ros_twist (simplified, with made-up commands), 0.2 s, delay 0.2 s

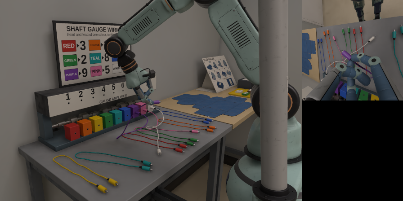R 387 65 1042, -29 -41 -87, 46 73 -50, 14, tips 0 28 100, 8 -1 142, -9 0 142. Base. Camera -174 737 1295, 62 -74 -27, -77 -64 1

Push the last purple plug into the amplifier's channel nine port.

twist: {linear: {x: 0.067, y: -0.179, z: 0.021}, angular: {x: 0.06, y: 0.32, z: 1.24}}
gripper: {position: 0.000}
thumb: {thumb_x: 0.000, thumb_y: 0.000, thumb_z: 0.000}
index: {index_x: 0.000, index_y: 0.000, index_z: 0.000}
middle: {middle_x: 0.000, middle_y: 0.000, middle_z: 0.000}
cmd_vel: {linear: {x: 0.000, y: 0.000}, angular: {z: 0.00}}
